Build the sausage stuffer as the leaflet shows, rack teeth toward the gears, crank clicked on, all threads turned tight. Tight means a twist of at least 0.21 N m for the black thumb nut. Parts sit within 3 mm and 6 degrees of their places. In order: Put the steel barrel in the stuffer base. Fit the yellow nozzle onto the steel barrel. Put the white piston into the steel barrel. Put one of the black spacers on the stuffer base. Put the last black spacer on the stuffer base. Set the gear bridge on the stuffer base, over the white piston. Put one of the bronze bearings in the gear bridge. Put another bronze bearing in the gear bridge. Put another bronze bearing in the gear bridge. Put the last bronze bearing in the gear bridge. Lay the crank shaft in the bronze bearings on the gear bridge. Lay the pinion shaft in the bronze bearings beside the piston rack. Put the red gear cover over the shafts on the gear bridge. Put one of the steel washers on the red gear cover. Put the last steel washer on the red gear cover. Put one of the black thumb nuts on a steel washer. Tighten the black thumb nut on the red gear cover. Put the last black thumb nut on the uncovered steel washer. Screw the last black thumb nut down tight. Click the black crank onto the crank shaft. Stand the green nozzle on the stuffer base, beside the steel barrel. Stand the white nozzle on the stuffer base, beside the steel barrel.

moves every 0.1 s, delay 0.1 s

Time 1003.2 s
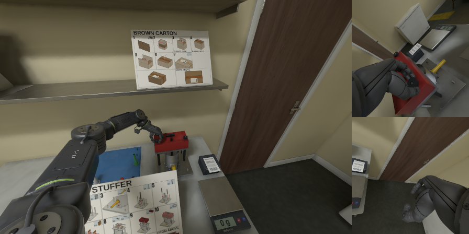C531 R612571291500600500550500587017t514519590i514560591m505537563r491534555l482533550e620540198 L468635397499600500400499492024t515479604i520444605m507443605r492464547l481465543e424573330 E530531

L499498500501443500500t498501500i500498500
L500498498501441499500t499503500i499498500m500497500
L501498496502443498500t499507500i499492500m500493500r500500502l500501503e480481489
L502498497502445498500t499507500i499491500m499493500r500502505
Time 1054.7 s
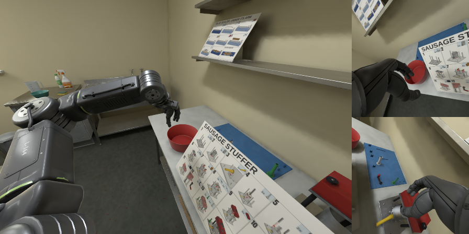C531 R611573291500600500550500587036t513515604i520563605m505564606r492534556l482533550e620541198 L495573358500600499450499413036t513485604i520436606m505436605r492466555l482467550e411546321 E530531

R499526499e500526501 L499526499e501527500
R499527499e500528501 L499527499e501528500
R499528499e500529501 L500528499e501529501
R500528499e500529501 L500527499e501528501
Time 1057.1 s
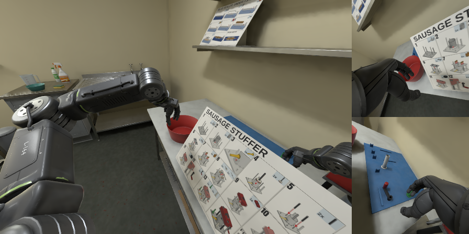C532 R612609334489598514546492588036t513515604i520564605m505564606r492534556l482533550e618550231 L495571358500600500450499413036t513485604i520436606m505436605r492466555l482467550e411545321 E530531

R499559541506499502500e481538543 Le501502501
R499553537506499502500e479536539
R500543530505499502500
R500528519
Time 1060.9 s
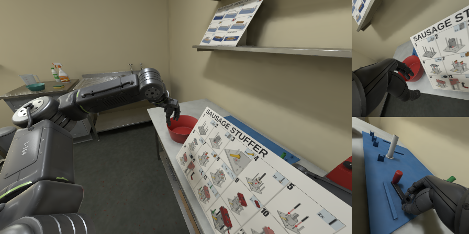C532 R611646351485597521545487588017t513522605i520551606m505552605r492534556l482533550e606575252 L495571358500600499450499413036t513485604i520436606m505436605r492466555l482467550e411545321 E530531

Rt502521493
Ri498491497l501500498
Rt501518494m500491496r500500498l501500498
Rt501518494i499490497m500490496r500500498
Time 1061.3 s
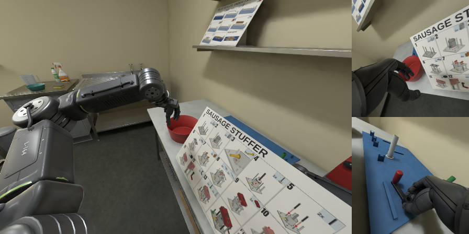C532 R611646351485597521545487588014t513525604i520552605m504552605r492534553l483533548e606575252 L495571358500600499450499413036t513485604i520436606m505436605r492466555l482467550e411545321 E530531

Rt501519493i499489496r500500498l500500498
hold
Rt501520493r500500498l500500498
R499498499t502521492m501490495r500500498
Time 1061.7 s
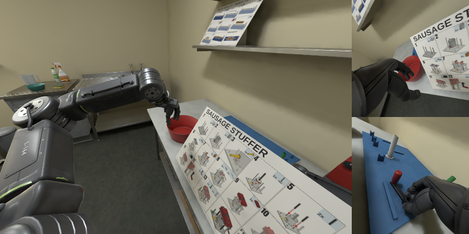C532 R611646351485597521545487588013t513525604i521551605m504551605r492534551l483533546e606575252 L495571358500600499450499413036t513485604i520436606m505436605r492466555l482467550e411545321 E530531

R499491499i497489496r500500498l500501498
R499482499501499499500t502522492r500501498
R499476498t502522491m499489495e505483499
R499475498t502523491l500501499e505483498
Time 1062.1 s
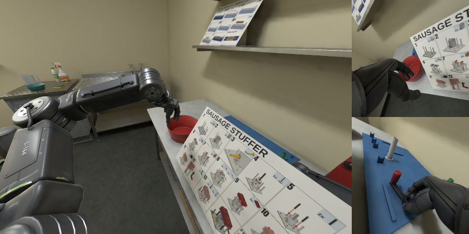C532 R611643351486597522544487589014t512525604i520551605m506552605r492534548l482534544e606574252 L495571358500600499450499413036t513485604i520436606m505436605r492466555l482467550e411545321 E530531

R499481498500500500500t503524491i498488496m499488495r499501499
R499489498
Rt503524490i498487494m500488494l500501500
Ri498486494r500501499
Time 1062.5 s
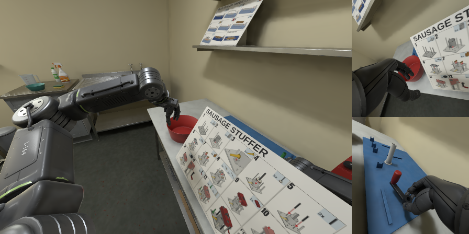C532 R611637351486597522544486589013t513526604i520552606m505551605r491535547l482535543e608569251 L495571358500600499450499413036t513485604i520436606m505436605r492466555l482467550e411545321 E530531

Rt503525490m500487494
Ri497487495
hold
hold
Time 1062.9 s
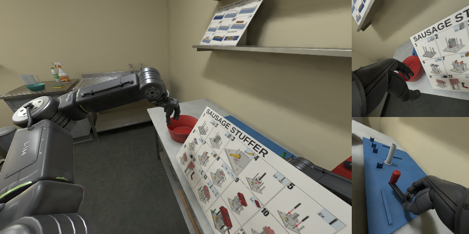C532 R611637351486597522544487589013t513526604i521551605m506551605r491536547l482535543e608568251 L495571358500600499450499413036t513485604i520436606m505436605r492466555l482467550e411545321 E530531

hold
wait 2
R501487500
R503473502
R505456505
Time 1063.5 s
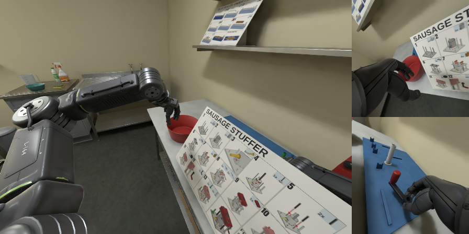C532 R611635351486597522544487589013t513526604i521551605m506551605r491536547l482535543e608568251 L495571358500600499450499413036t513485604i520436606m505436605r492466555l482467550e411545321 E530531

R506444506
R507437507
R507434508e498470502
R507433508t504525489
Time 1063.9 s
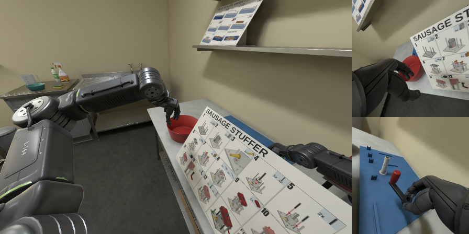C532 R613618354486597522544486589013t513526604i521551605m506551605r491536547l482535543e609561250 L495571358500600499450499413036t513485604i520436606m505436605r492466555l482467550e411545321 E530531

R507433508
R505433505
R501434500
R492438489e501469491
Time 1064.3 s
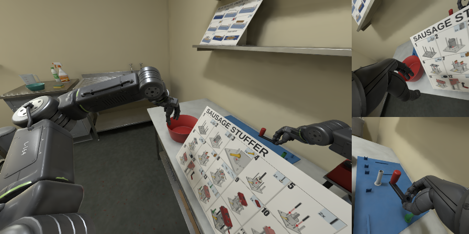C532 R616596356486597522544487589013t513526604i521551605m506551605r491536547l482535543e608551250 L495570358500600499450499413036t513485604i520436606m505436605r492466555l482467550e411545321 E530531

R482444478
R472452467
R467461460
R467470461
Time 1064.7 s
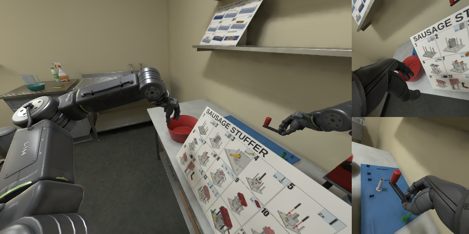C532 R610579350486597522544486589013t513526604i521551605m506551605r491536547l482535543e610542245 L495571358500600499450499413036t513485604i520436606m505436605r492466555l482467550e411545321 E530531

R472478466
R481486478
R490493488
hold
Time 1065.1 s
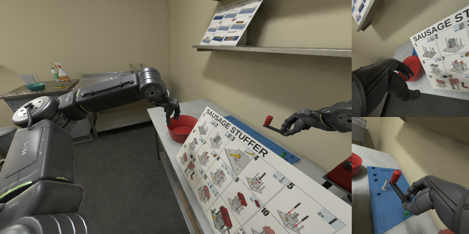C531 R601572341486597522544486588013t513526604i521551605m506551605r491536547l482535543e613536236 L495571358500600499450499413036t513485604i520436606m505436605r492466555l482467550e411545321 E530531

hold
hold
hold
B498497496
B493489482
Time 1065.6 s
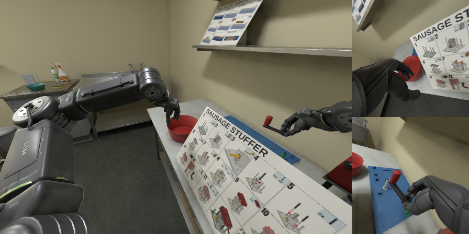C532 R601572340486597522544487589013t513526604i521551605m506551605r491536547l482535543e613536235 L495571358500600499450499413036t513485604i520436606m505436605r492466555l482467550e411545321 E530531

B486478464
B480469449
L505496493 B476464441
B475464439
